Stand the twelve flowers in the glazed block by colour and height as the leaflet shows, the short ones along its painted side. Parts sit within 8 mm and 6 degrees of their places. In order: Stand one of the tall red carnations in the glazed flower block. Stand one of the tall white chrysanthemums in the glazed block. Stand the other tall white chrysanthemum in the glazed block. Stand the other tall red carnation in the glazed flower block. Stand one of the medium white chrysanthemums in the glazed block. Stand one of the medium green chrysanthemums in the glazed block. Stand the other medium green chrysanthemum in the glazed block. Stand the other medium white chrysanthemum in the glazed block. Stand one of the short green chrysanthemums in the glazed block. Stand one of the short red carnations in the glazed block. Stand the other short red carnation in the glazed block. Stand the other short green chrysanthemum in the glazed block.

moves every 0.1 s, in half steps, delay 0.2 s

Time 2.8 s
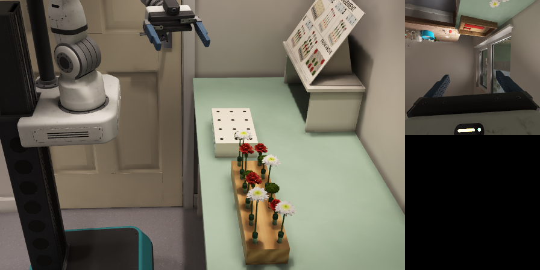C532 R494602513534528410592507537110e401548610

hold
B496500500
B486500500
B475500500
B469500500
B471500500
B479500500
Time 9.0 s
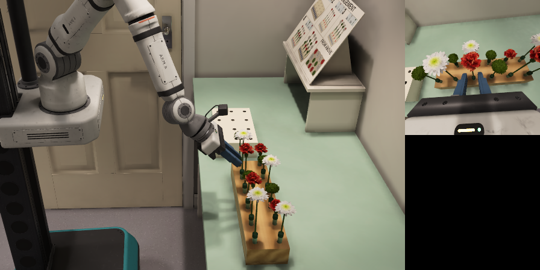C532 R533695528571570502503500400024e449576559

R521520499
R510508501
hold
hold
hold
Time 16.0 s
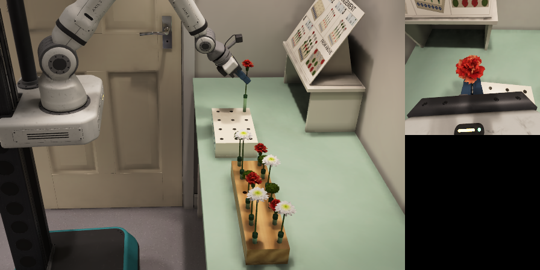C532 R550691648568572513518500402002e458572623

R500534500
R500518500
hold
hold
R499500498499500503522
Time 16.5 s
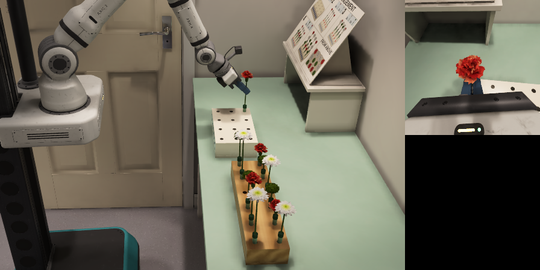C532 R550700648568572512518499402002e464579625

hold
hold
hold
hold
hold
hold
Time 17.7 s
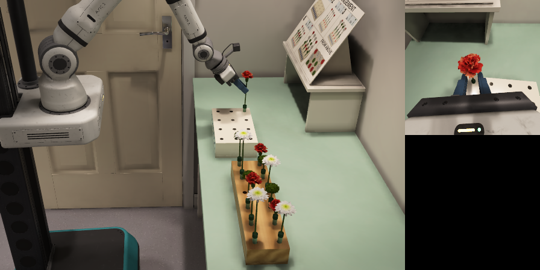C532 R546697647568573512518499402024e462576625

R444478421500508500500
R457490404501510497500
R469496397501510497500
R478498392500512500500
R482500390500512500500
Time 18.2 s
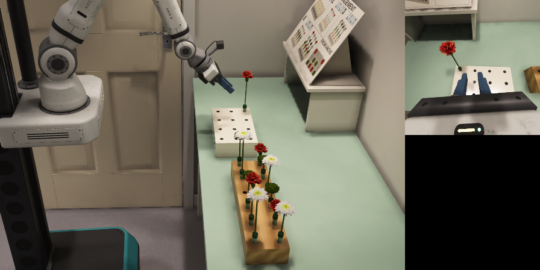C532 R532690628569572509513500401024e451565616

R483502392499512498500
R485500393499514498500
R485500393499514498500
R486500390499514498500
R486502390500512500500
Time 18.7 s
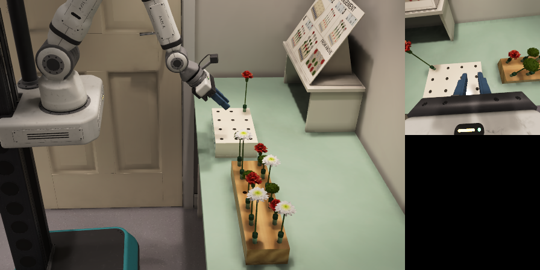C532 R528690599570571501502500400024e449563602

R487502392500512500500
R490502389499514498500
R494502392499514498500
R501502395499512498500
R508502403499510498500
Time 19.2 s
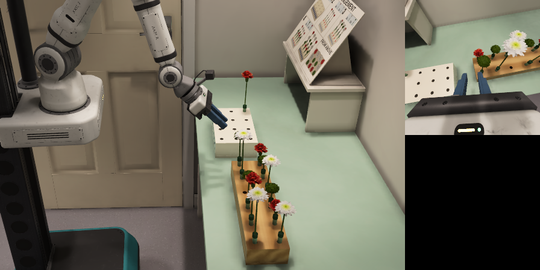C532 R524690569571570493490500401024e447564587

R514502425499508498500
R518504448498506501500
R516502468498504501500
R512502481
R507500491
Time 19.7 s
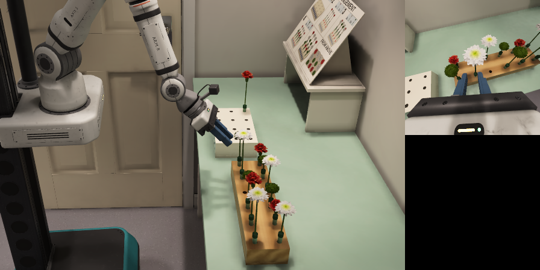C532 R527691549571570487483499401024e448567576

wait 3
R500500500
hold
hold
R511514498502500499500
R524528497
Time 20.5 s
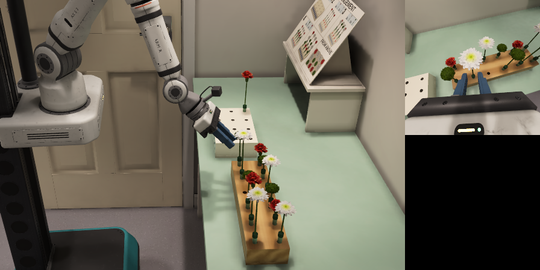C532 R529691547571570487482499402024e449568575

R535538493
R538538494
R529530494
R520520495
R511510498
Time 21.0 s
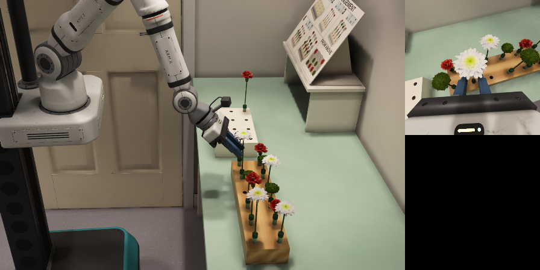C532 R536699546571570487482500402024e456575572

hold
hold
hold
R500500500500500500476
hold
hold
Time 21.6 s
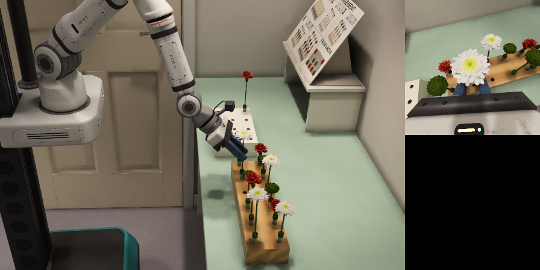C532 R538701545571569487482500402024e459578571

hold
hold
hold
hold
hold
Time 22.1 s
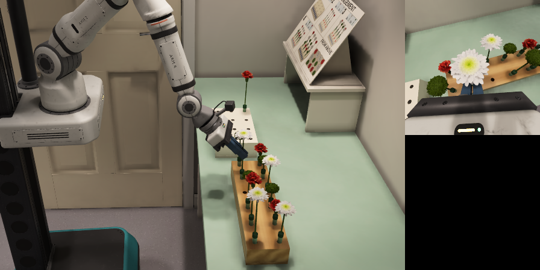C532 R538701545571569487482500402002e459578571

R502484499501500502500
R502466499
R502446499499500503500
R498436501
R487430510501500502500
R471432522501500502500
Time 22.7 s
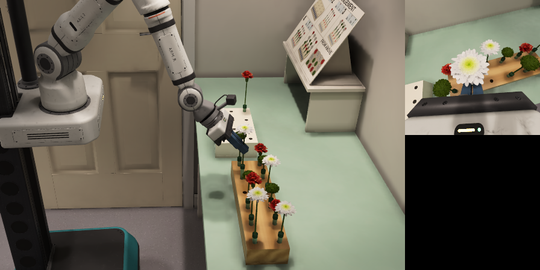C532 R539695545570570487482500402002e455573573

R450448546500498504500
R441468570501496506500
R455484589501494506500
R475494603500490504500
R497502609501488502500
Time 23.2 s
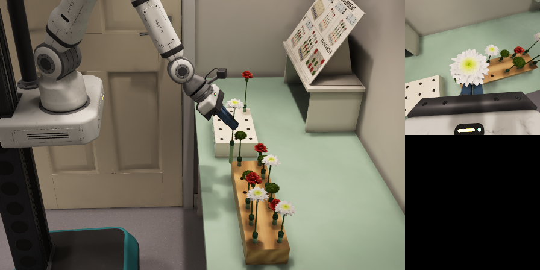C532 R529680555568573489483500401002e441561582

R510504611500488500500
R518502610500488500500
R520502609502486499500
R524504607502486499500
R526504608501488497500
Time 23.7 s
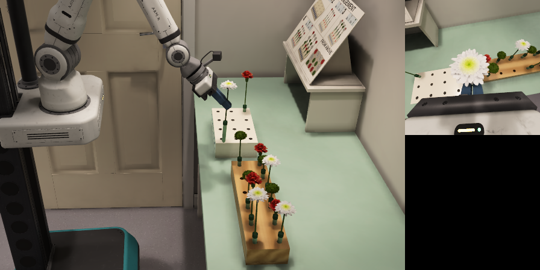C532 R528679583567574495493499400002e439558595

R529506608501488497500
R530508606501488497500
R531510600502490499500
R532512590502490499500
R530512571
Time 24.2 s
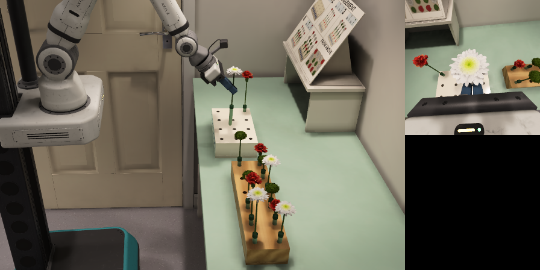C532 R535681612569573503504500400002e444560607

R525512550499496498500
R518508531499496498500
R512506516
R507502508
hold
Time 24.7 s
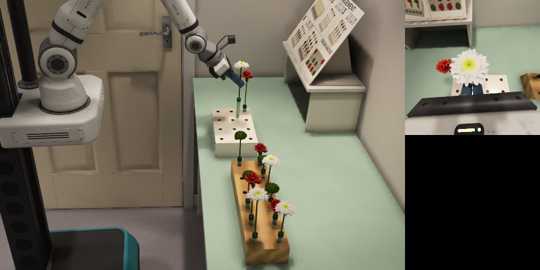C532 R543684630569572507510500400002e451565615

hold
R497500499
hold
hold
hold
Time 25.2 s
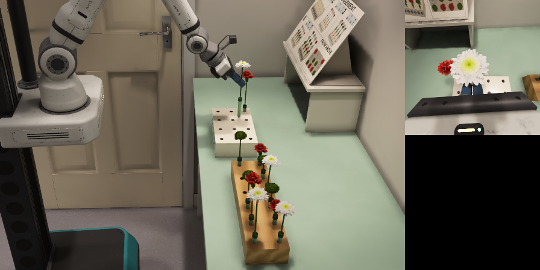C532 R543685631569572507510500401002e452566615

R514502501
R530504503502500499500
R533508504
R525510504
R513512502
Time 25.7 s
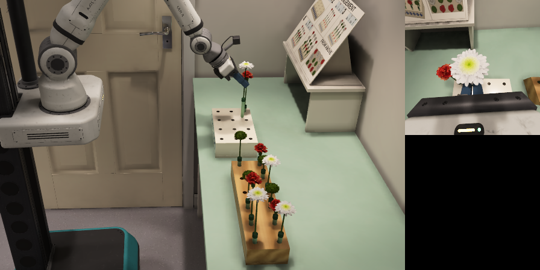C532 R548685631569572507510500401002e453567615

R504516500
R500520500
R500526500
R498542501500500500500
R500554500
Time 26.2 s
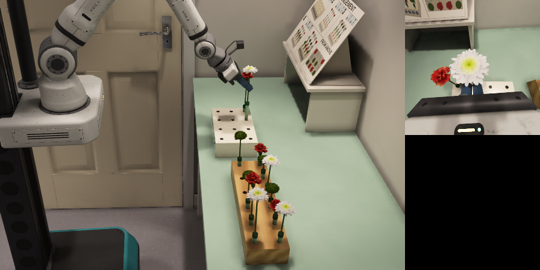C532 R550690631570571507510500401002e458571616

R500546500
R500532500
R500516500
hold
hold
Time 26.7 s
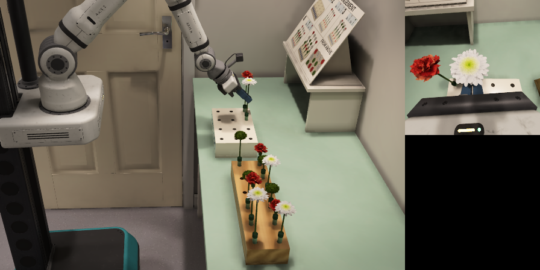C532 R550701631570571507510500401002e465577618

R500500500501500502521
hold
hold
hold
hold
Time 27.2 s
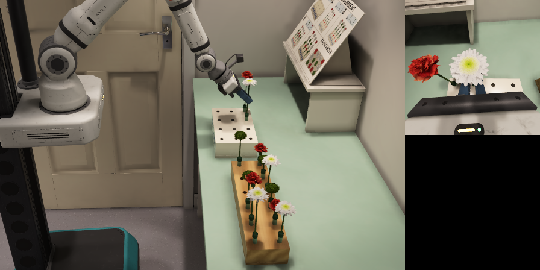C532 R550701631569572508510501401014e465578618

hold
hold
hold
R487488498
R472474496
R453458491
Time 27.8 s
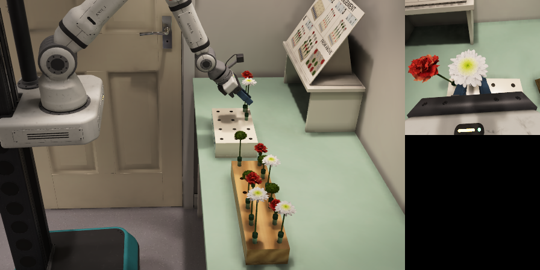C532 R550701631569572508510501401023e465578618

R441452479
R440462450
R445478419499502498500
R459488399
R474492392500504500500
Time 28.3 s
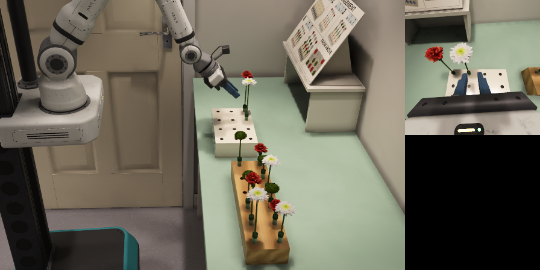C532 R536691623569572508510501401023e454567613

R481496388
R485496388500504500500
R485498388500506500500
R487498387497506499500
R489498388497506499500
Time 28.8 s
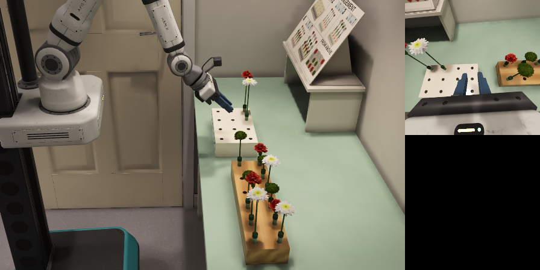C532 R530689594570571506507501400023e449564597

R489498388500506500500
R489500388500506500500
R491502387499506498500
R494504387
R496504386500504500500
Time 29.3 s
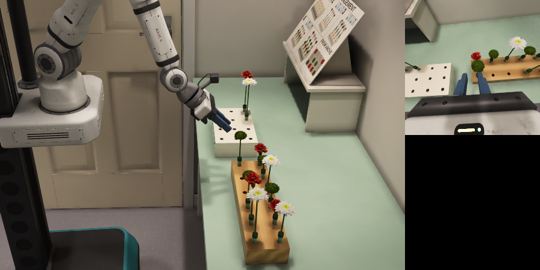C532 R527689563571571502502501400023e447565581

R496504386500506500500
R495504389499506498500
R495504389
R497504388500504500500
R497504388500506500500
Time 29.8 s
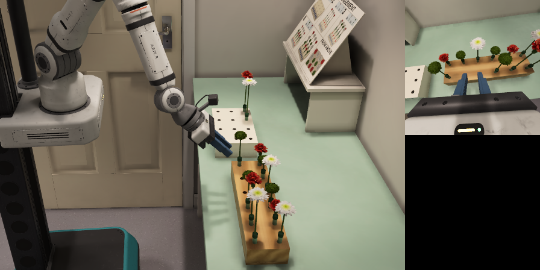C532 R525690533572570499498501400023e445570565

R497504388
R498504387498504501500
R503502387498504501500
R509502393499504498500
R513502400499504498500
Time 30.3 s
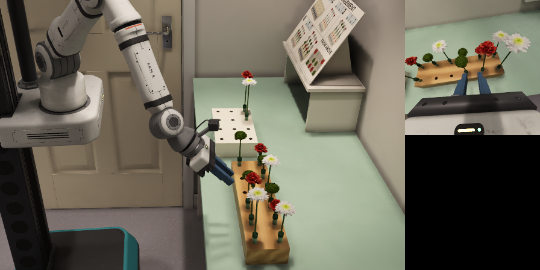C532 R525692502571570497495501400023e443578549

R518500420
R520500444
R517500467
R514498480
R508498490
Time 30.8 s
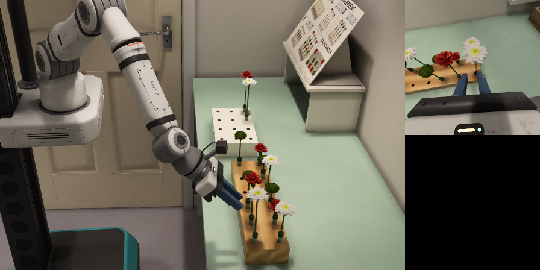C532 R529692480571570495493500400023e444589538

hold
hold
hold
hold
R513510499500502500500
R528522500
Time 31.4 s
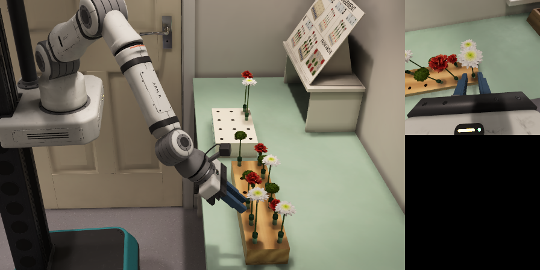C532 R530692478572570495493500400023e445591537

R538534498
R537536496
R530530499
R521518499
R511508498
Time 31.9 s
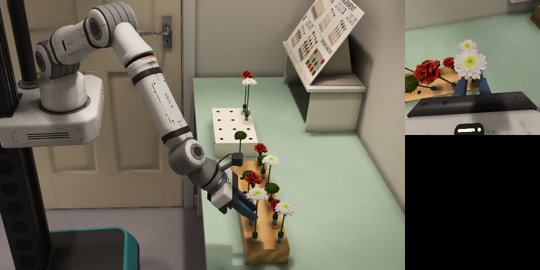C532 R538699478571570495492500400023e450598536

hold
hold
hold
R500500500499500498476
hold
R498500501500500500500
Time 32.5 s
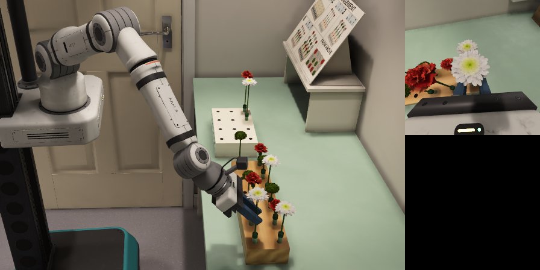C532 R541701477571570494492500400023e452601535

hold
hold
hold
hold
hold
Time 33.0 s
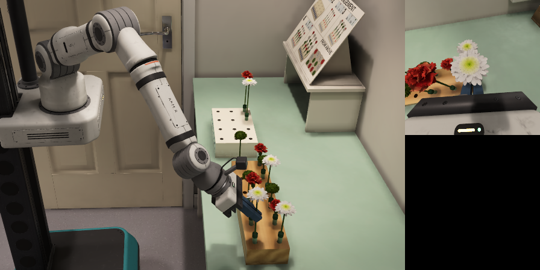C532 R540701478572569494492500400003e452601535

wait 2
R502482499501500502500
R504464500500500504500
R503444501
R498434501
R485426509501500502500
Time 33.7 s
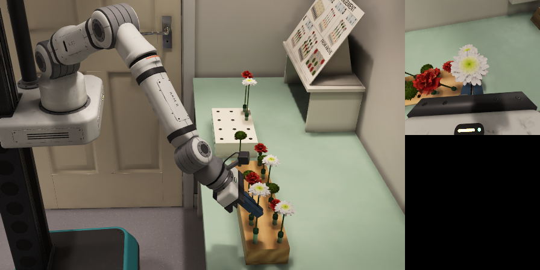C532 R541696477571571494492500400002e452599536

R469424523
R450438548
R439460571501498502500
R449480591
R466492604499496503500
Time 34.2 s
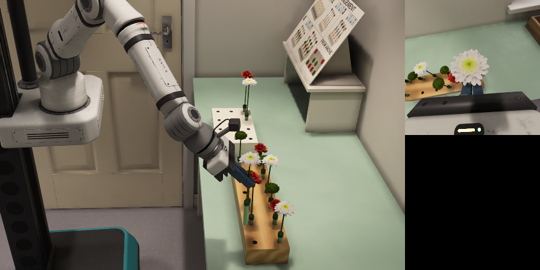C532 R533678485570571494492500400002e445583544

R480500612499496503500
R488504614501496502500
R494506612501496502500
R496506611501496502500
R499506612501496502500
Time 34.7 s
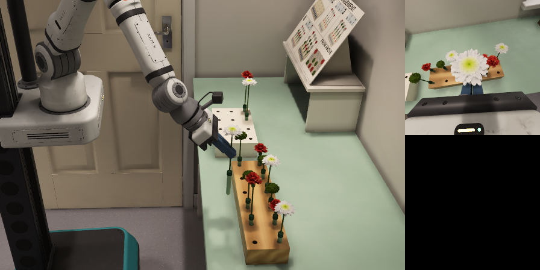C532 R525677514569572496495500400002e438568559

R500506614501496502500
R502504613501494502500
R503504612501494502500
R505504611501494502500
R508504612
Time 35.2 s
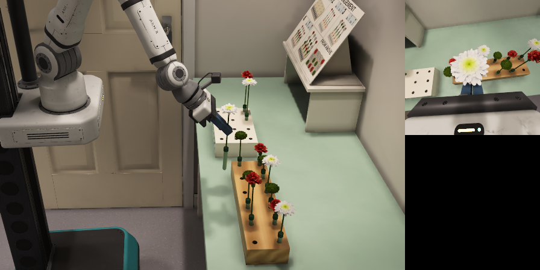C532 R525678544568573499498500400002e438562574

R513506613500494500500
R518506613500494500500
R523504610502494499500
R527504609502494499500
R532506609502494499500
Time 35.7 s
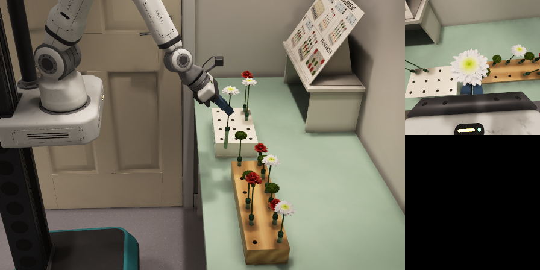C532 R529679575568574502503500400002e439559588

R534508608501494497500
R535510602501494497500
R535512595502494499500
R535514575502496499500
R529514553
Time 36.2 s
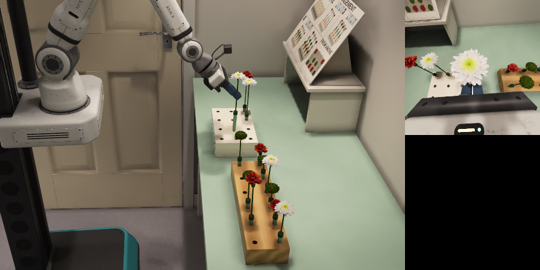C532 R538682604568573505508500400002e446561600

R519510533
R513506518499498498500
R507502508
R501500502
hold
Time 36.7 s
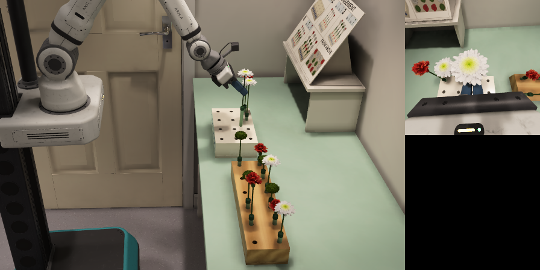C532 R544685615569572507510500401002e452565607

hold
hold
R514502501
R527504503502500499500
R530508503
R525510504
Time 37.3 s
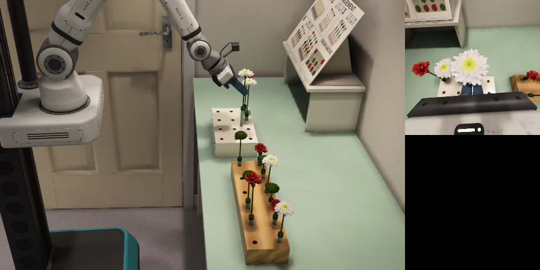C532 R545685615569572507510500401002e453566607

R513512502
R504516500
R500520500
R500528500
R498542501
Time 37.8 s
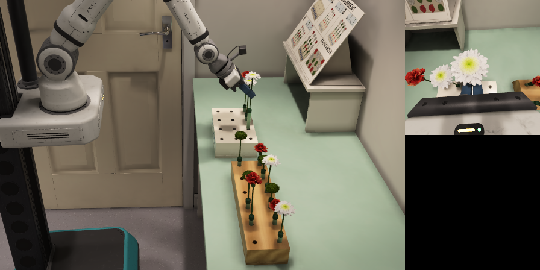C532 R550688615569572507510500401002e457569607

R500550500
R500546500
R500532500
R498516501
hold
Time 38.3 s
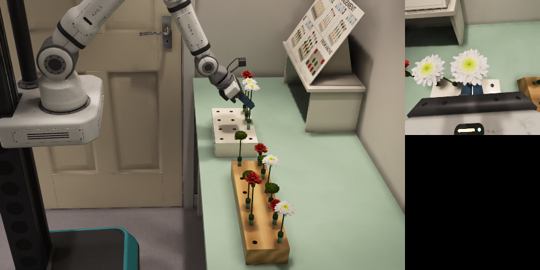C532 R551699616569572507510500401002e465576608

hold
hold
R500500500500500500521
hold
hold
R500500500
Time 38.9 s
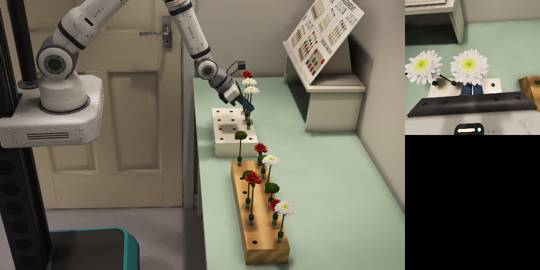C532 R551701616569572507510500401002e466577608

hold
hold
hold
hold
R489488497
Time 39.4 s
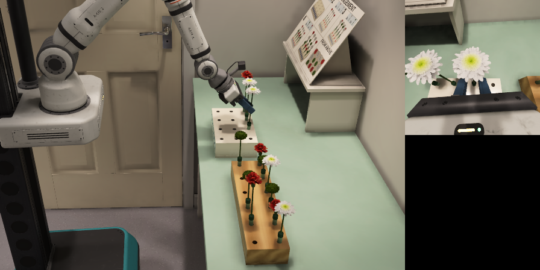C532 R551701616569572507510500401023e466577608

R476474495
R459460494
R445456486
R441464458500502500500
R441474432500504500500
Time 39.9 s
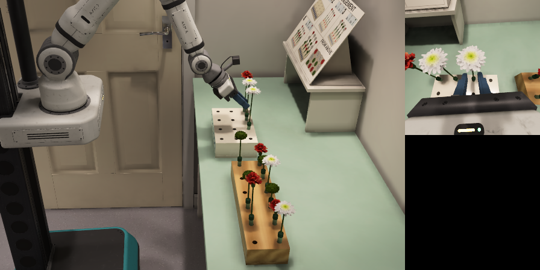C532 R544695615569572507510500401023e461572607

R455484413500506500500
R467490401500506500500
R476494396500506500500
R482494395500508500500
R484496394500510500500
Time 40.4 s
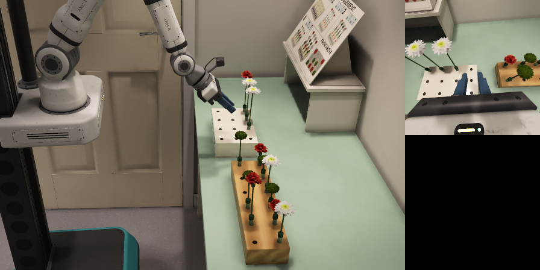C532 R531689593570572505506500400023e450564597

R488498393500510500500
R490500392500508500500
R490500392499508498500
R491500394497508499500
R493500393497510499500
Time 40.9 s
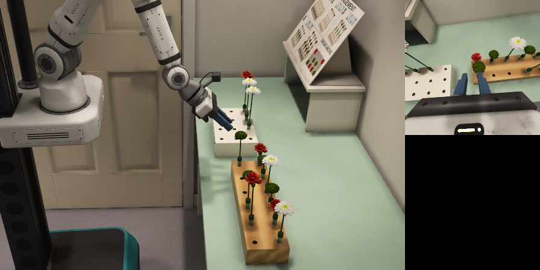C532 R528689564570571500498501400023e447564583

R493502393500510500500
R494502392500508500500
R494502392499508498500
R495504394499508498500
R498504394500508500500
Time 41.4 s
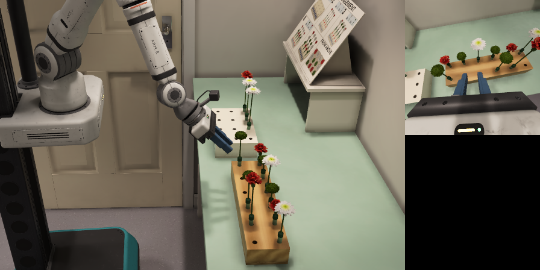C532 R526689535570571494491500400023e445568568

R501502395500508500500
R505504399499508498500
R511504408499506498500
R516504428500506500500
R516504449
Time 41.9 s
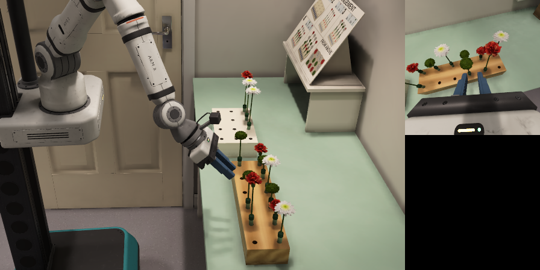C532 R526691507571570489484501401023e444575554

R514502469
R512502481
R507502491
hold
hold
